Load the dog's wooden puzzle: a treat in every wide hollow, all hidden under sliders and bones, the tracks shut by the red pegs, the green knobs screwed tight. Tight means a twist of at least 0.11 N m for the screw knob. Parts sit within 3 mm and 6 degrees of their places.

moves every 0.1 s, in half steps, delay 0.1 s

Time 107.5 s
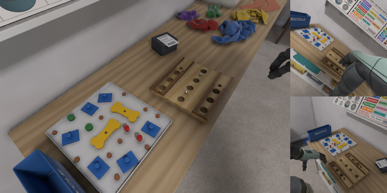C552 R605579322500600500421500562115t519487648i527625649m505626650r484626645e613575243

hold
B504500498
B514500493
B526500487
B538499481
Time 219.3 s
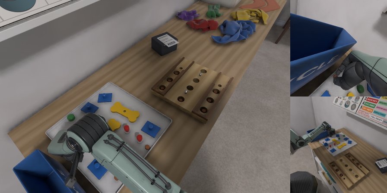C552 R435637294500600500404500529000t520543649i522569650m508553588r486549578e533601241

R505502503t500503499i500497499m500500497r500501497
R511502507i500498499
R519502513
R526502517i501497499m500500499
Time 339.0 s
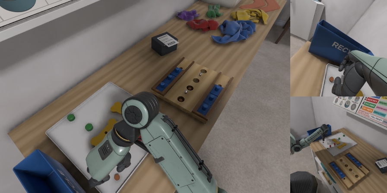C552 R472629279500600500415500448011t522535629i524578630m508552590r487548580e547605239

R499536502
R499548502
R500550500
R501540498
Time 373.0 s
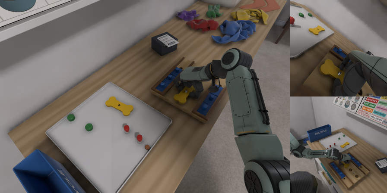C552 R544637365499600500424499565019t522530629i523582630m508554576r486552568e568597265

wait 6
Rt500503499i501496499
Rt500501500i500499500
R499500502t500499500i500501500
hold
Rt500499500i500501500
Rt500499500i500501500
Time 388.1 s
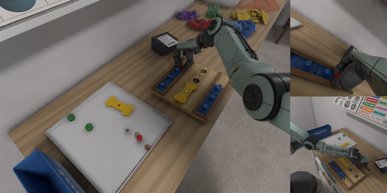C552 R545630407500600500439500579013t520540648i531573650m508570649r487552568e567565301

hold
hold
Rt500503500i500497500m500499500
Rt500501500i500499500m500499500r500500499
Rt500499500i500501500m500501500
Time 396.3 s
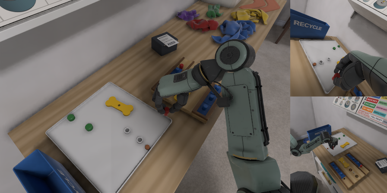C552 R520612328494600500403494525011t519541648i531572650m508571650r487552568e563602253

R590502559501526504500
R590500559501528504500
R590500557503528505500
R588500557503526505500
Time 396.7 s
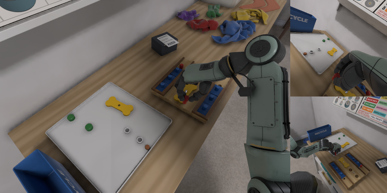C552 R539613341489599502411489544011t519541648i531572650m508571650r487552568e570601257

R588500557503526503500
R588500559503528503500
R588502559503528503500
R588504557505526503500
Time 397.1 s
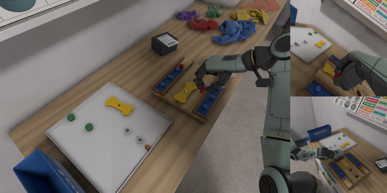C552 R559613354486599506422485561011t519541648i531572650m508571650r487552568e577598261

R588510557505526503500
R587518556505526503500
R574528549503522503500
R556536538502514501500
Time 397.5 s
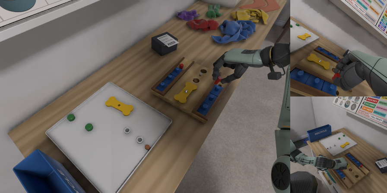C552 R578615367483598511436481574011t519541648i531572650m508571649r487552568e584595265

R536536526502508499500
R519528513
R505518503
R500508500
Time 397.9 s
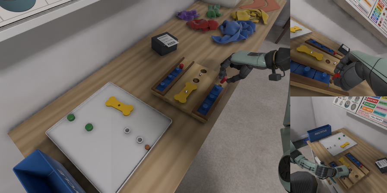C552 R588622373483598513441480578011t519541648i531572650m508571649r487552568e588593267

hold
hold
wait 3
R500500500
hold
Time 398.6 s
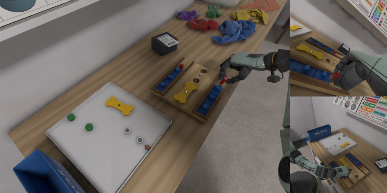C552 R588623373484598513441480578011t519541648i531572650m508571649r487552568e587594267

hold
R499504502499500504500
R499510504498498506500
R499514504499498504500
R499514502499500504500
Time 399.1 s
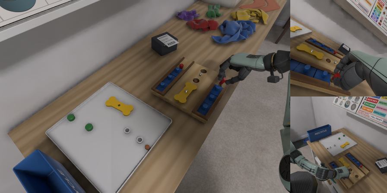C552 R588625373481597512441479578011t519541648i531572650m508571649r487552568e588593268

R500512500
R500510500500500500500
R502508499499500498500
R502504499495500495500
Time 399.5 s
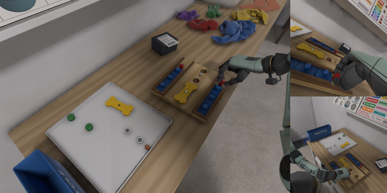C552 R588627373480597512441479578011t519541648i531572650m508571649r487552568e588593268

R498502501492500490500
R492500506490500485500
R490500508486500482500
R490502508486500484500
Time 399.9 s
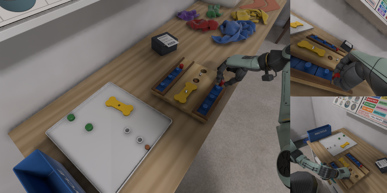C552 R587628374489599505440489579011t519541648i531572650m508571649r487552568e587592270

R493502504490500489500
Rt502509498i498493498m500496499
hold
hold
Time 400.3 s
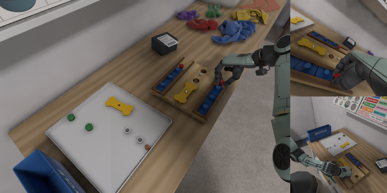C552 R586628374495600499440498580011t519541649i531572650m508571650r487552568e586590274

hold
R500504500
R500510500
R500510500
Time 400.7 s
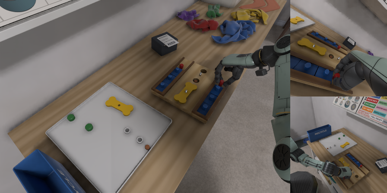C552 R586629374495600499440498580012t519540649i531571650m508571650r487552568e586590273

R500506500
R498504499
hold
hold
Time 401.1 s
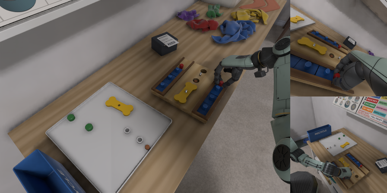C552 R586630374495600500440497580011t519540649i531571650m508571650r487552568e585590273

Rt501509498i499495498m500498499
Rt501504499i500498499m500499499
Rt500499500i500501500m500501500
hold
Rt500499500m500501500
Rt500499500i500501500m500501500
Rt500498500i500502500m500503500
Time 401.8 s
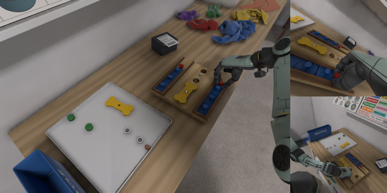C552 R586630374495600500440497580015t519539649i531573650m507572650r487552568e585590273

Rt500494500i500507500m500507500r500499502
Rm500507500r500497507
Rt501497500i500504500m501504500r500497508
Rt501497500r500498508
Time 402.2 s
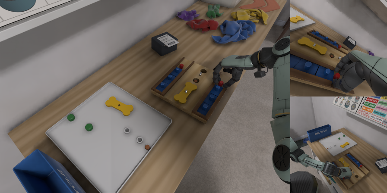C552 R586630374495600500440497580024t519536649i531579650m508579650r487550572e585590273

Rt501497500r500499505
Rr500500504
Rt500497500r500500502
Rt500496501i500499500
hold
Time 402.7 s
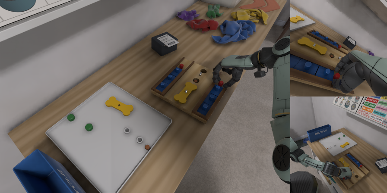C552 R586630374495600500440497580025t520535648i531579650m508579650r487549579e585590273

hold
R502498499
R502486499t500496501e501486498
R501468498e501468498
R500454500t500501500e500456500
R498452499e499456502
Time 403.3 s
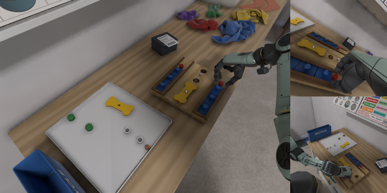C552 R586625374495600500440497580028t520531649i531579650m508579650r487549579e585587273

R500456500e500458500
R500466500e500460500
R500482500t500501500e500474500
hold
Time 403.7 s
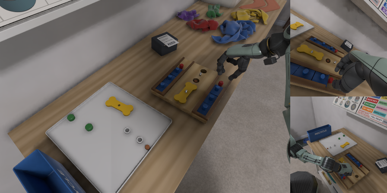C552 R587617374495600500440497580027t520533649i531579650m508579650r487549579e585577273

hold
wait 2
R500498500i500501500
Rt499493501i499510502m499493496
Rt499478503i497526503m498479479
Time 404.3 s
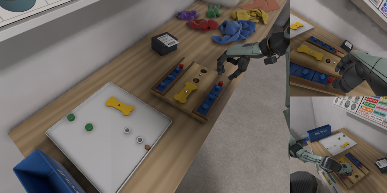C552 R586617374495600499440497580026t520533649i531579650m508579650r487549579e585576273

Rt499465501i492534501m499476461
Rt501463498i494533497m500482450
Rt501473496i493522495m501494462
Ri495512496m501499481
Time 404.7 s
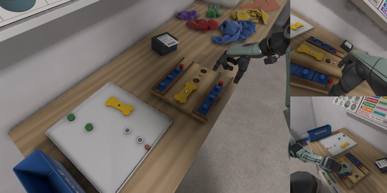C552 R586617374495600499440497580063t519501651i524614652m507554611r487549579e585576273

Rm501500493
hold
R497500497t500503501i500496501
R485500488t500506501i500492501
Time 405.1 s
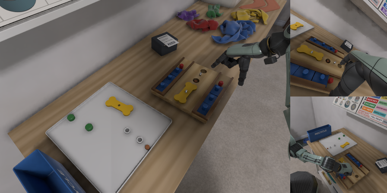C552 R586617374495600500440497580082t520487648i520625648m508553591r487549579e585576273

R469500475500504500500t500510501i500489501
R449498458500516500500t500511500i500492499
R434500443500526500500t500511500
R427500439501530498500t500510500i500495499
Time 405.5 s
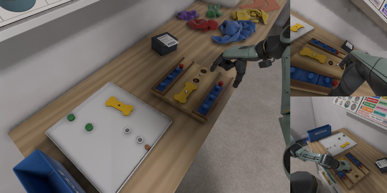C552 R580616369495600500444497583066t520497649i520611651m508553590r487549579e581581266

R425500439501534498500t500510500i500493500
R427502441498534499500t500510496i500490497
R427502439498534499500t500511489i500489491
R427500439500534500500t501510484i501490485
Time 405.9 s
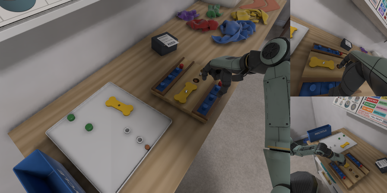C552 R564617356496600501466498594049t520510648i520603649m508553590r487549579e571590248

R427500439500534500500t501507487i502491484
R427502441498534499500t501506489i502491489
R427502441498536499500t501507494i502490495
R429502442498536499500t501510497i501490499
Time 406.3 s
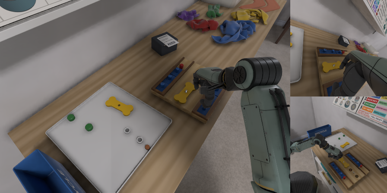C552 R548617342497600502492498600030t521521632i522589631m508553590r487549579e565594233

R429500440498534499500t501510499i501495500
R427500439498534499500t500507500i500495500
R427500441498534499500t500502500
R427502441496534499500i500498500
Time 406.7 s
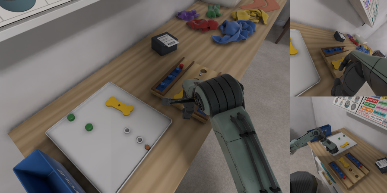C552 R532617329499600503520498598015t522532629i523580630m508553590r487549579e563595225

R427504441496534501500t500501500
R427508441496534501500t500499500i500499500
R427512441496534499500t500502499i500497499m500500498r500500499
R428522444496534499500t500501500i500499500m499500500r500500501
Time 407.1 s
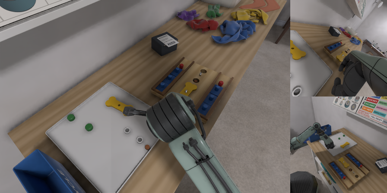C552 R516617316499600502545498589013t522533629i523578630m508553590r487549579e558595226

R435532450496530501500i500501500
R449542459494520500500m500500501r500500501
R464542472496512501500t500501500
R481534485
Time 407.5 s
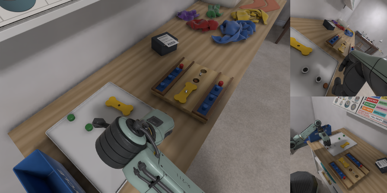C552 R502624305500600501563499577012t522534629i523578630m508553590r487549580e551594228

R491522494
R496512499
R500504500
hold
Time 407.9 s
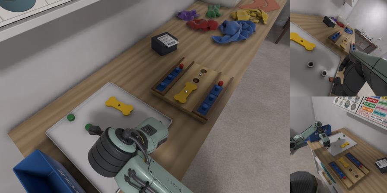C552 R499629303500600501565499576012t522535629i523578630m508553590r487549580e550594228

hold
hold
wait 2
R498518501
R498536501498500499500
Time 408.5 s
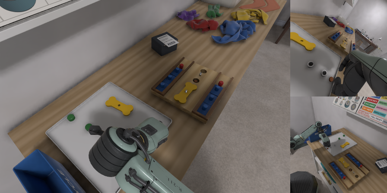C552 R500629303500600500565500576012t522535629i523578630m508553590r487549580e551594228

R500548500
R500550500
R500540500
R500524500
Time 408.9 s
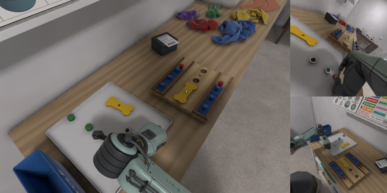C552 R499639303500600499565500576012t522535629i523578630m508553590r487549580e551594228

R500510500
R501504498
hold
hold
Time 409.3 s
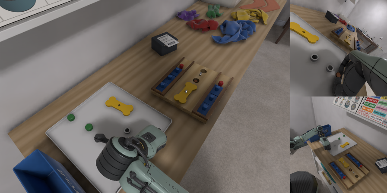C552 R499642303500600499565500576012t522535629i523578630m508553590r487549580e552594227

Rt500502500i500498500
Rt500505500i500495500
hold
Ri501495500
Ri501495500
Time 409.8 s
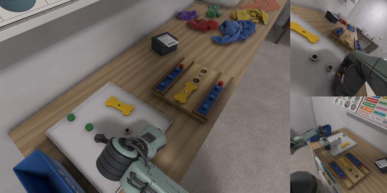C552 R499642303500600499565500576006t522538629i524575631m508553590r487549580e552594227

Rt500501500i501495500
Rt500497500i500499500
Rt500499499i500499499m500500498r500500498
Rm500500496r500500496
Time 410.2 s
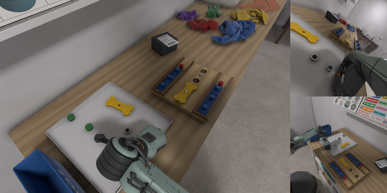C552 R499642303500600500565500576004t522539629i524571631m508553590r487549580e552594227

Rt500503499i500497499
Rm500500496r500500496
Rm500500497r500501497
hold
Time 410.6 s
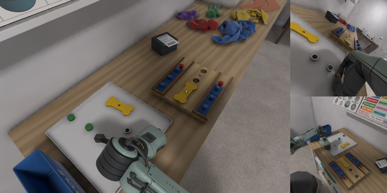C552 R499642303500600500565500576003t522539628i524570630m508553586r487549576e552594227

hold
Rm500500499
hold
R500500500
R500498500
R500494500
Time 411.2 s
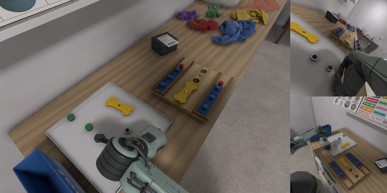C552 R499642303500600499565500576003t522539628i524570630m508553583r487550574e552594227

R499490502
R500478500
R503462503
R510438515
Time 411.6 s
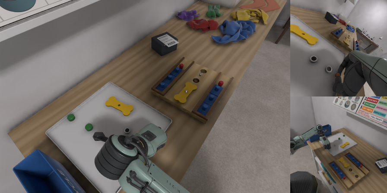C552 R499638303500600500565500576003t522539628i524570630m508553583r487550574e552594227

R524422533
R541434556500496500500
R557458575500490500500
R564478585501488498500
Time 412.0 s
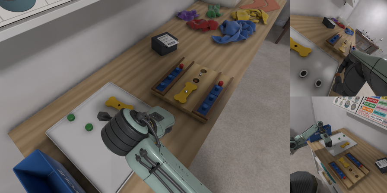C552 R506624312499600499563501578003t522539628i524570630m508553583r487550574e551593230

R566488588501488498500
R568496588502486499500
R568500588502486501500
R567500590502486501500
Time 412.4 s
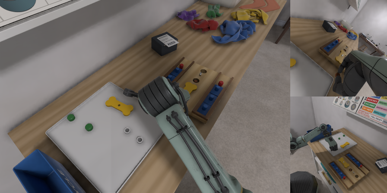C552 R521622331500600499555501584003t522539628i524570630m508553583r487550574e553593236

R567502590502486499500
R567502590502486499500
R568502588502486501500
R568500588504486501500
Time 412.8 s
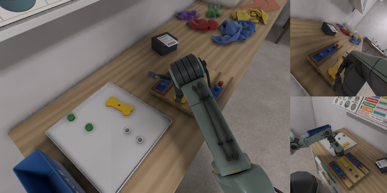C552 R536622351500600498545502589003t522539628i524570630m508553583r487550574e555591245

R566500588504486499500
R565500590502484499500
R567502590502484501500
R567502590502486501500
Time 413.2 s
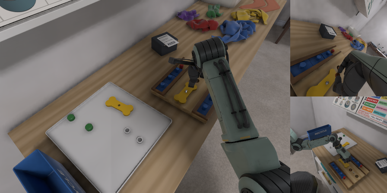C552 R550622370500600498535501594003t522539628i524570630m508553583r487550574e558587258

R568502588502486501500
R566506588504486501500
R564512585504488501500
R555518575502492499500
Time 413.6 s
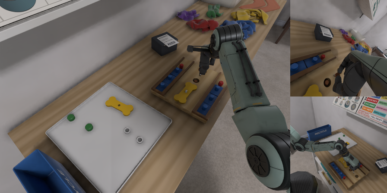C552 R565623390500600498524502597003t522539628i524570630m508553583r487550574e564579273

R542524559502494499500
R526524536
R514520518
R502514507
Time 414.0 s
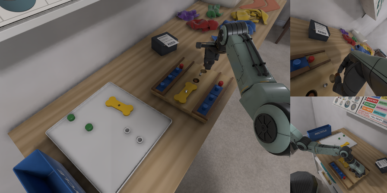C552 R574627401500600499521501598003t522539628i524570630m508553583r487550574e569570284

hold
hold
hold
hold
hold
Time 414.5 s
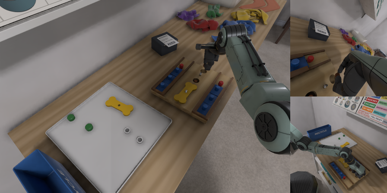C552 R574629401500600499521500598003t522539628i524570630m508553583r487550574e569569285

hold
R501512498
R501526498501500502500
R502534499
R502532501
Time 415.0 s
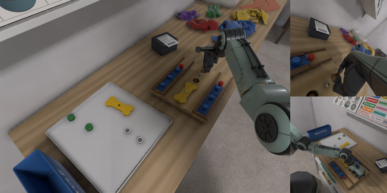C552 R574632401500600500521500598003t522539628i524570630m508553583r487550574e569569285

R500524500
R500516500
hold
hold
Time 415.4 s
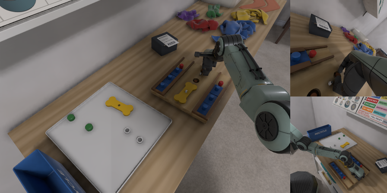C552 R574637401499600500521500598003t522539628i524569630m508553583r487550574e570569285

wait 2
Rt500501500i500499500
Rt500501500i500499500
Rt500499500i500501500
hold
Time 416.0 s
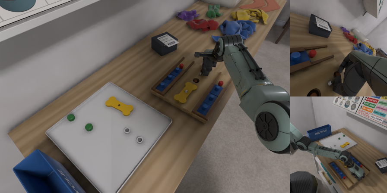C552 R574637401499600500521500598003t522539629i524569631m508553583r487550574e570569285

Rt500498500i500502500
Rt500496500i499506500m500500502r500499502
Rt500495500i499507500m500500504r500499504
Rt500497500i499506500m500500505r500499505
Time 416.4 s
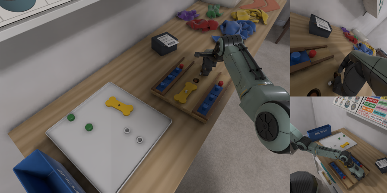C552 R574637401499600500521500598006t522537629i524572631m508553583r487549574e570569285

Rt500499500m500500504
Rr500500502
Rm500500502
hold
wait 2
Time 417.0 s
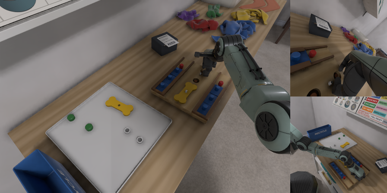C552 R574637401499600500521500598012t522534628i523578631m508553589r487549579e570569285

R498492499
R497478497
R484460492
R461446481500502500500
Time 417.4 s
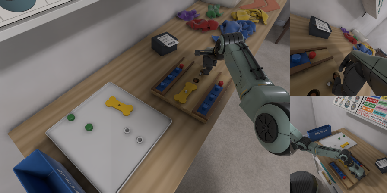C552 R574634401499600500521500598012t522534628i523578631m508553590r487549579e569570284

R438446469500504500500
R421460462498506499500
R410478457498508499500
R406490456498510499500
